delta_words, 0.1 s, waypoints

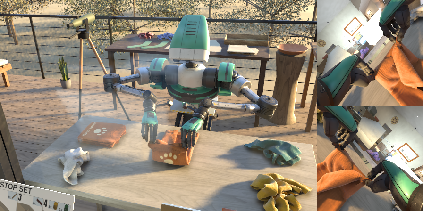R -56 793 1222, -7 94 -32, 9 -32 -94, 1, tips 16 39 124, 22 54 126, 6 56 126, -13 47 122, -28 49 109. L 97 799 1177, -15 94 -32, 62 34 71, 0, tips 15 -38 124, 21 -52 126, 5 -52 125, -13 -47 122, -28 -49 109. Base. Camera 1733, -2 45 89, 100 4 0

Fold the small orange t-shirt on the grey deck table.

R near 2 close 1t504538479i497476488m499487493r500500500l500501500 L right 1 down 1 near 1 tipaway 0t505461478i497525489m500508495r500500500l500500500 B475499500
